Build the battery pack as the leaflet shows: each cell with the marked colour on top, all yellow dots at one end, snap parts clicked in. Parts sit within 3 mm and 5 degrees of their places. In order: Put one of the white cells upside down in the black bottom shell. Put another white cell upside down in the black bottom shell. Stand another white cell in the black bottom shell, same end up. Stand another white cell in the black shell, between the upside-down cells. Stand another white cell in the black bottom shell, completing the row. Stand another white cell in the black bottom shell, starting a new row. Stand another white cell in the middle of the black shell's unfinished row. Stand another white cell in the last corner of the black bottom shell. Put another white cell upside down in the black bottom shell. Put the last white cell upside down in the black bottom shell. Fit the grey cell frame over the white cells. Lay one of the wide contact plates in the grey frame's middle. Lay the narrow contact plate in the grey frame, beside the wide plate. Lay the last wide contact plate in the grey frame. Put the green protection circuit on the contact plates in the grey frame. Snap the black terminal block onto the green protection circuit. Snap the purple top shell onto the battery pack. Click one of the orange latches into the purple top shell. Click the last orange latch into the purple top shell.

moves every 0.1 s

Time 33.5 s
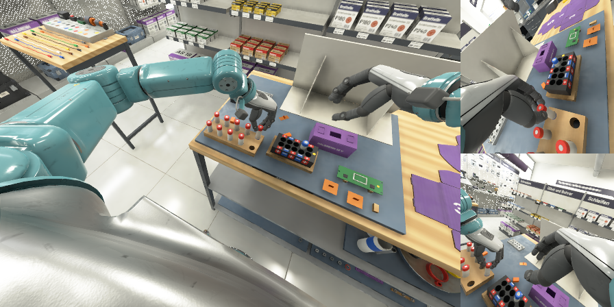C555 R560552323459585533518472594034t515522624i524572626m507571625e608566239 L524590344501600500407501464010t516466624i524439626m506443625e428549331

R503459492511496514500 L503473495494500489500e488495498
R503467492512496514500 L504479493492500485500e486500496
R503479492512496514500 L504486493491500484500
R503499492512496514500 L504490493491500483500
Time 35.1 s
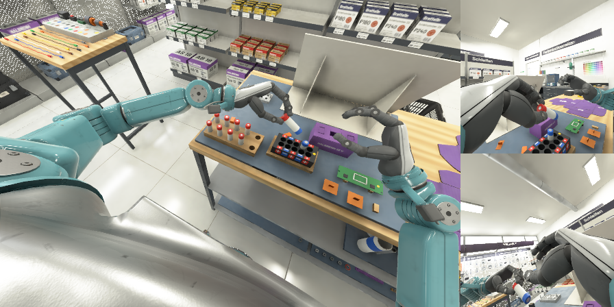C555 R562559312413503548536437569034t515522624i524572626m507571625e579602209 L534568331575552460434555449010t515466624i524440625m506443625e414568318

R500502499501499501500 L506492491490500483500
L506493491490500483500
L507493491491500483500
L507493492491500483500
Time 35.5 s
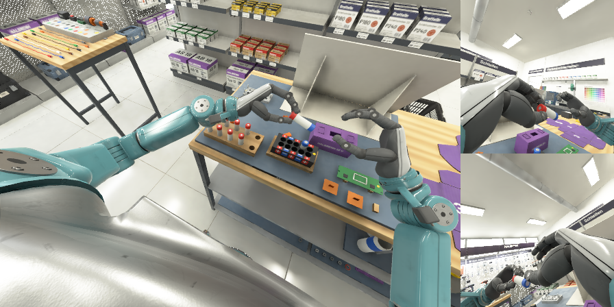C555 R562560312412500548537436568034t515522624i524572626m507571625e578602210 L537563327585524454450562440010t515466624i524440625m506443625e422586307

L506493492492500484500
L505494493493500487500
L504495495495500490500e517515482
L502497497497500494500
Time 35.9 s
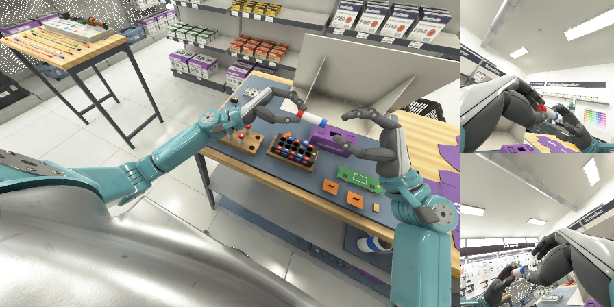C555 R562560312412500548536436568034t515522624i524572626m507571625e578602210 L539560324588502453463564433010t515466624i524440625m506443625e431596295

hold
hold
hold
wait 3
R491500504501501501500
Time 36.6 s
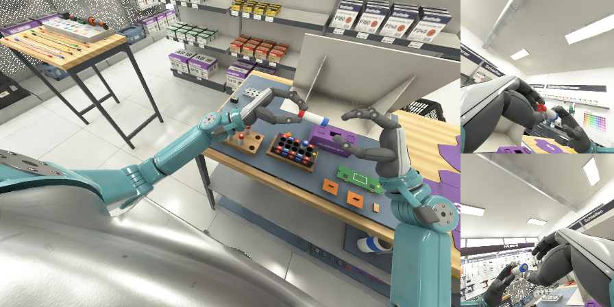C555 R562560312412500548536436568034t515522624i524572626m507571625e578602210 L540560324588500453464564433010t515466624i524440625m506443625e432597294

R483500507502502502500
R480500510501502501500
R482500509
R489500506500501500500
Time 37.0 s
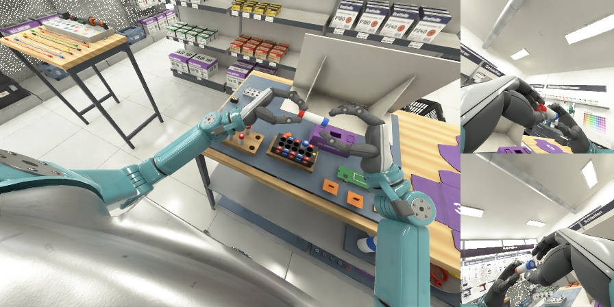C555 R555560315413499549539436566034t515522624i524572626m507571625e573603212 L540560324588500453464564433010t515466624i524440625m506443625e432597294

hold
hold
hold
Rt500505500i500495500m500495500
hold
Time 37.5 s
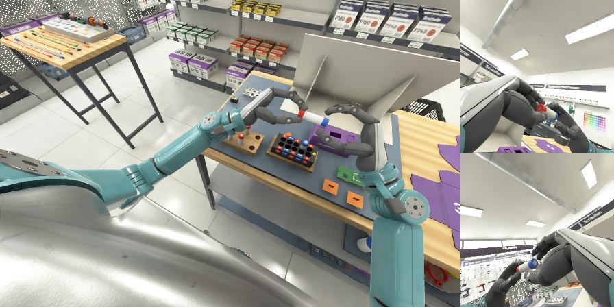C555 R554560316413498550539436566033t515523624i524571626m507571625e572604212 L540560324588500453464564433010t515466624i524440625m506443625e432597294

Rt500505500i500494500m500495500
Rt500504500i500494500m500495500
Rt500504500i500494500m500495500
Rt500504500i500494500m500495500
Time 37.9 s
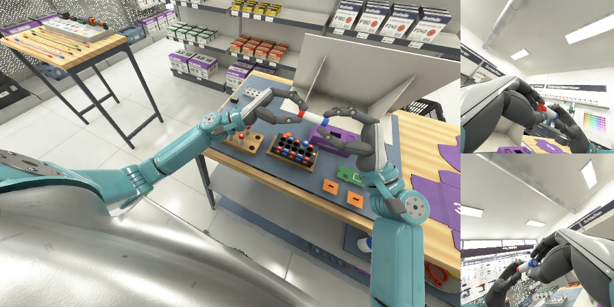C555 R554560316413498550539436566021t515529624i524564626m507564625e572604212 L540560324588500453464564433010t515466624i524440625m506443625e432597294

Rt500504500i500494500m500495500
Rt500504500i500494500m500495500
Rt500499500i500499500m500495500
Rt500502499i500497499m500499499
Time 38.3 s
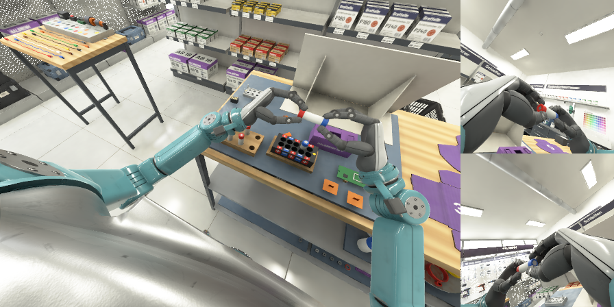C555 R554560316413498550539436566013t515531625i524558626m507559626e572604212 L540560324588500453464564433010t515466624i524440625m506443625e432597294

Rt500508498i499496498m499498498
Rt501512497i499495498m499497498
hold
Ri499495498
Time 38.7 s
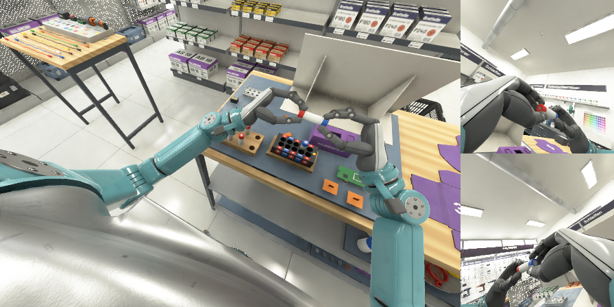C555 R554560316413498550539436566011t515532624i524558625m506559625e572604212 L540560324588500453464564433010t514466624i524440625m506443625e432597295

Ri499494498m500496498
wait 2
Rt501510497 Le503501498
Rt501511497m500496498 Le508505493
Le512508488
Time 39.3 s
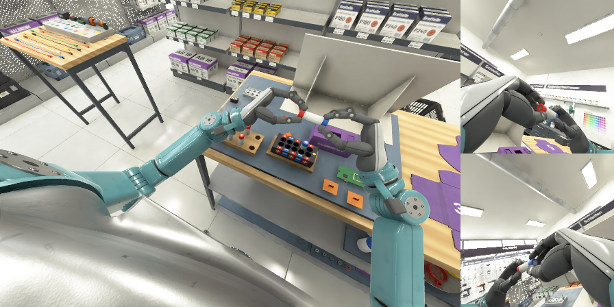C555 R554560316413498550539436566011t515532624i524558625m506559625e572604212 L540560324588500452464564433010t514466624i524440625m506443625e433598293

Rm500495498 Le515509486
Ri498494498 L501500500t501494499i500504499m500503499e514507487
R500500500500499501500 L501500500500500501500t501500500i500501500m500501500e509505492
L500500500t500501500i500499500m500499500e505503496
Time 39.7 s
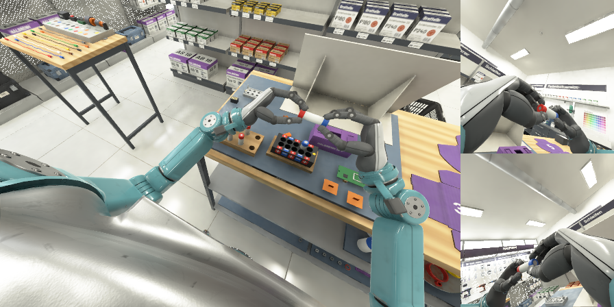C555 R554560316413498549539436566011t515532624i524558625m506558625e572604212 L540560324588501453463564433012t515467624i524439626m506442626e438601288

R500500500500500500500 L500500500500500500500t500501500i499498500m500498500e502501498
L494500503t500501500i499497500m500497500
R500500500 L484501508500500501500t500502500i500497500m500497500
R500501501499501498500 L478503511501499506500t500507500i500493500m500491500
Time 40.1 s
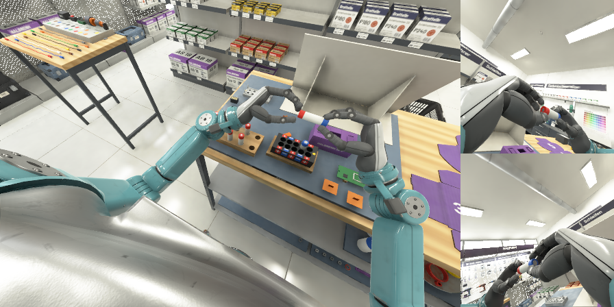C555 R554560316413498550539436566011t515532624i524558625m506559625e572604212 L536560326588502453463564433017t515469624i523436626m506439626e436601288

R501502501497501496500e516496496 L479506510503497512500t500506500i500496500
R501503502493502493500 L483509507504495516500i500497500
R500504505490503489500 L487510505505495518500
R498505506489503487500 L489510505505495519500
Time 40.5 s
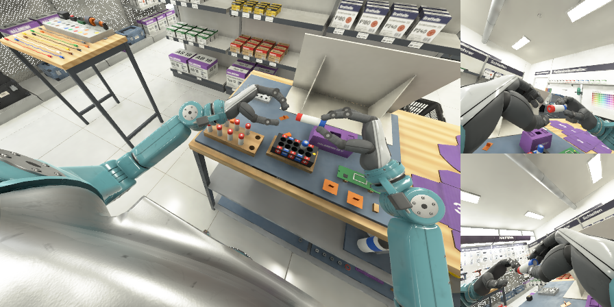C555 R554562318416514552534439572011t515532624i524558625m506559625e582600210 L529565329588525459452558434028t515475624i523432626m506432626e421593296

R497506507488504486500 L490510505504495519500
R497506507488504486500 L490510504504495519500
R497505507488504486500 L490509503504495519500
R497506508487504486500 L490510503504495519500
